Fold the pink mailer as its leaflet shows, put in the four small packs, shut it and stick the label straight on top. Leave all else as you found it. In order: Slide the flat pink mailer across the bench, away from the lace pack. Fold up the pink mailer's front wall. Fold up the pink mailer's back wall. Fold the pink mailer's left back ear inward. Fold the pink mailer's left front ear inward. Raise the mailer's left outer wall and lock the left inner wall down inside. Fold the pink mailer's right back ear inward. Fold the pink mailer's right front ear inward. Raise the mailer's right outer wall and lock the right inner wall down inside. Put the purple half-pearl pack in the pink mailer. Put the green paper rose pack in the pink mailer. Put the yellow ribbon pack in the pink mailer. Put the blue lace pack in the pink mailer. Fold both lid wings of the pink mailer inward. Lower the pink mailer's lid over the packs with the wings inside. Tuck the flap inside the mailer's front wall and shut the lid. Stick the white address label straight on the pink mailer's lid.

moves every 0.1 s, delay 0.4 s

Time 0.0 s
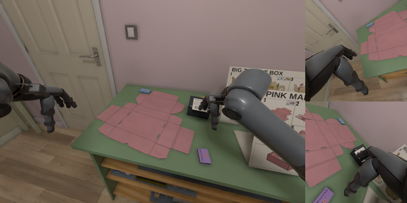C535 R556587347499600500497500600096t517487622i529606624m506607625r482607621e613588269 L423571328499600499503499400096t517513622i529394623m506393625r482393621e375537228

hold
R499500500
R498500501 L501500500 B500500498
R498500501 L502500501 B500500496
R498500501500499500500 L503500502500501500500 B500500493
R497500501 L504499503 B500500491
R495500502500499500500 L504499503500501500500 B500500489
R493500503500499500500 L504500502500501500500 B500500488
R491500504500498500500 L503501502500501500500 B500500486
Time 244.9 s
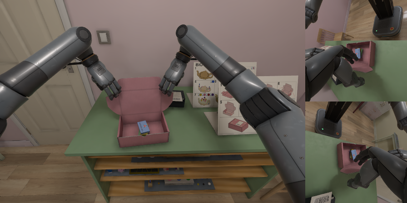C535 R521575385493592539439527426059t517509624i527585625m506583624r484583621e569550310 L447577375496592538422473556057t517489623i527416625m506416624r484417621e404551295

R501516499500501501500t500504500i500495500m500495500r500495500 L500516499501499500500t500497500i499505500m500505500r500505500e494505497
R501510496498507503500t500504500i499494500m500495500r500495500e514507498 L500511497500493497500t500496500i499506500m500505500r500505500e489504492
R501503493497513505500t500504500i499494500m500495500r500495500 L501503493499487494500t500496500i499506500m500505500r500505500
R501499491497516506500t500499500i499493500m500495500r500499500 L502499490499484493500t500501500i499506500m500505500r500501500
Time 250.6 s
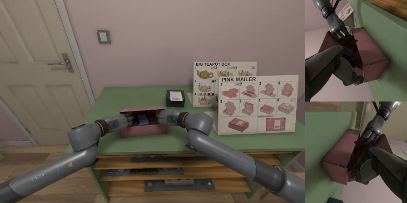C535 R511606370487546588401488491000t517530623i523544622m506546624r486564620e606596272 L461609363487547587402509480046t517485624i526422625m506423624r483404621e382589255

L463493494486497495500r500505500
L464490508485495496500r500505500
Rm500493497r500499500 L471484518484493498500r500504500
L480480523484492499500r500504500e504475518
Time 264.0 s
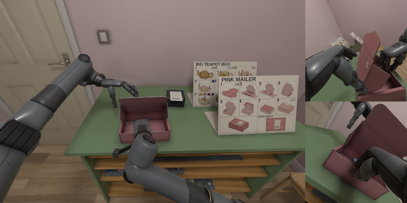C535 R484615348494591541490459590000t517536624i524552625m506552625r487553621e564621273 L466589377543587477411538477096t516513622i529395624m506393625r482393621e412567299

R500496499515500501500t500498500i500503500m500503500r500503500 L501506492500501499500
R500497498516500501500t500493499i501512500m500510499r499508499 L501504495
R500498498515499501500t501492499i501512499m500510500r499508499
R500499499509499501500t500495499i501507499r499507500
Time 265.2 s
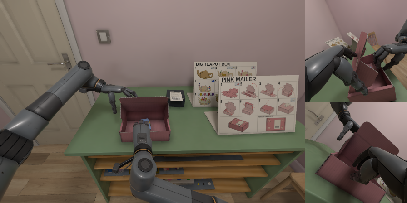C535 R484612349493570571496428569020t517528624i525565624m506565625r486565621e571621270 L466594371544587475411539478096t516513622i529395624m506393625r482393621e407572295

L500504495502500500500
L501504494
L500503495501499501500i500498499
L500504495501499501500
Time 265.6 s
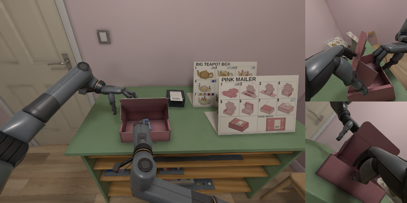C535 R484612349493570571496428570020t517528624i525565624m506565625r486565621e571621270 L466595370543587477410538477096t516513622i529395624m506393625r482393621e405572294

L501504495502499501500
L501503495
L500504495501500500500
L501504495502500500500
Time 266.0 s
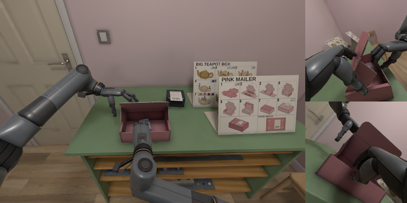C535 R484612349493570571496428570020t517528624i525565624m506565625r486565621e571621270 L466596367543588479410538477096t516513622i529395624m506393625r482393621e402573291

L501504495i500497499
L500505496501499501500
L500504496502499501500i500497499
L500504495
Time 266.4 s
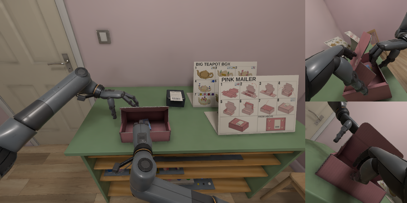C535 R484612349493570571496428570020t517528624i525565624m506565625r486565621e571621270 L467598365543588482411539477096t516513622i529395624m506393625r482393621e399574289

L501505495501500501500
L501503497
L501502498501500500500i500501500
hold
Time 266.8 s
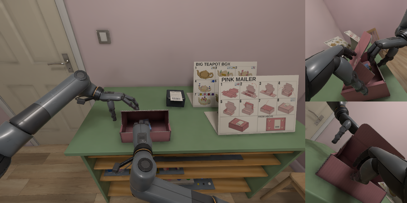C535 R484612349493570571496428570020t517528624i525565624m506565625r486565621e571621270 L467599364542589484411538477096t516513622i529392623m506393625r482393621e397575286

Rt501501500 Li500502501
Ri500501500m500501500r500501500 L500500500
R501501499503501500500t501494499i501506500m500506500r499506500 L501501499
R502502498508501500500t501487499i501511500m500512500r499510500 L502503497501501501500i500503501
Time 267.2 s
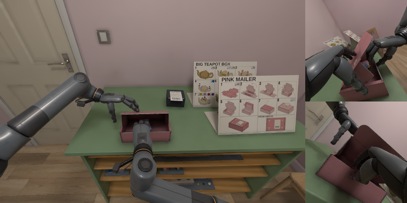C535 R484612349493570571496428570021t516528624i525565624m506565625r486565621e571621270 L467601363542590486411539477096t516513622i529392623m506393625r482393621e396576285

R502503498510502500500t500479499i501515500m500515500r499511500 L503505496502502501500
R502503498511502501500t500481500i502517500m500516500r499513501 L504506497502502501500i500503501
R505501491509501501500t499483500i502518500m500517500r499516501e508499498 L503505498
R510501482t500485501i502517500m500518500r498518500e513500492 L501503498
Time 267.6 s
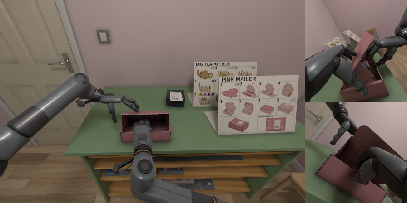C535 R484612349494567574496426567027t517525623i526569624m506569625r485569621e571622270 L467601362542590486411539478096t516513622i529392623m506393625r482393621e396576284

R522500483499501500500t500489500i501510500m500513500r499516499e520499486 L500502499501500501500
R536499491496502500500t500494500i501506500e529495484 L501502499
R546499498495503500500e536491484 L501502499
R550499502494503500500e538487483 L500502499i500503501
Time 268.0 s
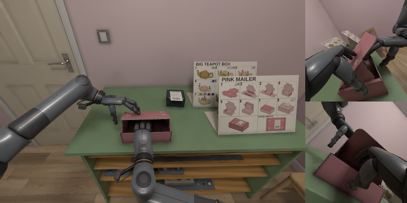C535 R487612346495556583498417556072t517502623i528591625m506590625r484587622e574621268 L468603361541590487410538480096t516513622i529393623m506393625r482393621e395577284

R550499504494503500500e538484482 L500502499
R550499504495503500500e537481481 L500502499501500500500
R546495505493502499500e533480484 L500502499
R538490508490502499500e525480492
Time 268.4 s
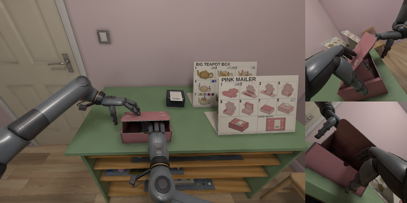C535 R503613342497561579500421561090t517493624i528600625m506600625r483600621e586619262 L468603361541590488410538480096t516513622i529393623m506393625r482393621e395578283

R527482513487502500500e514483506 L500505498501499501500
R515475517484501500500e504487522 L500512494503498501500
R507472518482500500500e497488532 L500517492505498501500i500499500
R505471518482499500500e494486536 L499519492505498501500
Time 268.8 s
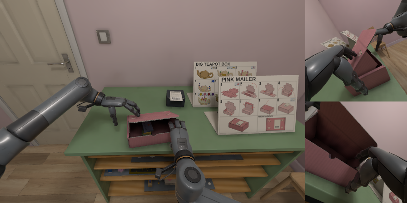C535 R524611344500569572501428569090t517493624i528600625m506600625r483600621e603611254 L468604360541590489410539481096t516513622i529395624m506393625r482393621e394578283

R503479512487499500500e495489527 L500519494504498501500
R501491505494500500500 L501517496503499501500i500504501
L501514497503499502500
L500513498503499501500
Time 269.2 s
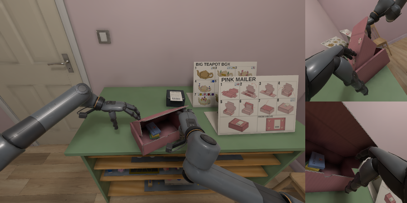C535 R531601351500585553502447585090t517493624i528600625m506599625r483600621e606604262 L468609358540591495410539480096t516513622i529392623m506393625r482393621e392580279

L500510499
Li500501500
Li500502501
L500499500i500499500
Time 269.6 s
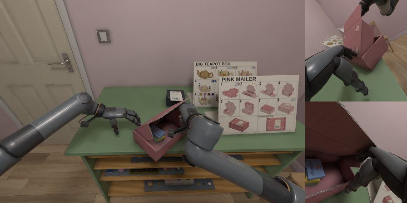C535 R531597353500589545501455589090t517493624i528600625m506600625r483600621e605601269 L468616357539592500410538480096t516513622i529395623m506393625r482393621e390582275

Li500499500
R512499501499495500500t500505500i500495500m500496500r500495500 L496489503
R532498502499488500500 L489471507i500499500e497485504
R544495502499483500500i500496500m500496500r500495500 L487461511500499501500
R544492501499482500500t500503500i500496500m500495500r500495500 L488460515500498501500
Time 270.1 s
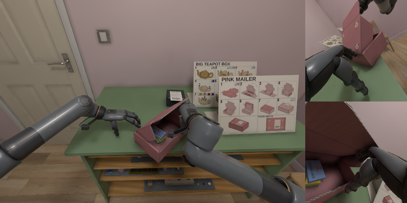C535 R531597353500589546501455589090t517493624i528600625m506600625r483600621e604601269 L468618356539592501410538480096t516513622i529396624m506393625r482393621e390584275

R533486500500482501500t500504500i500496500m500495500r500495500 L488461519500498500500
R518479498500483501500t500504500i500496500m500495500r500495500 L488463521500498500500
R506473495500483500500t500504500i500496500m500495500r500495500 L492473516500498500500
R500468493501482500500t500504500i500496500m500495500r500495500 L497487506
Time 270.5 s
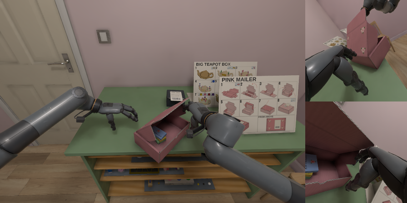C535 R542596354493590543487456589080t517498624i528595625m506596625r483595621e616594257 L464608359539592501410538480096t516513622i529394623m506393625r482393621e389579276

R497466492501482501500t500504500i500496500m500495500r500495500
R496467493500483501500i500496500m500495500r500495500
R493471494500485501500t500504500i500496500m500495500r500495500
R489479495500488501500i500496500m500495500r500495500
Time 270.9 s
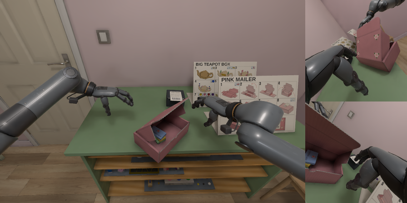C535 R551588352481590540464456582070t517503624i527590625m506590625r484589621e625576245 L460593367538592502410538477096t516513622i529394623m506393625r482393621e392573281

R487486497500491501500t500504500i500496500m500495500r500495500
R487492498501495501500t500504500i500495500m500495500r500495500 L500500500
R486494499501497501500t500504500i500495500m500495500r500495500
R484496499501498502500t500504500i500495500m500495500r500495500
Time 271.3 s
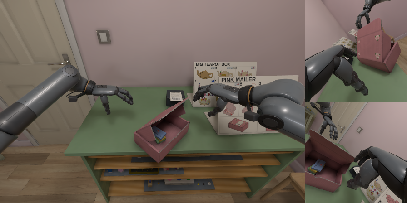C535 R549573349471589536444454569061t517507624i527585625m506583625r484582621e627562244 L460592368538592503410538477096t516513622i529394624m506393625r482393621e392573282

R484496500501498502500t500504500i500495500m500494500r500495500
R484496500501497501500t500504500i500495500m500494500r500495500
R485497500501497501500t500505500i499495500m500494500r500495500
R486500501501498501500t500505500i499494500m500494500r500495500
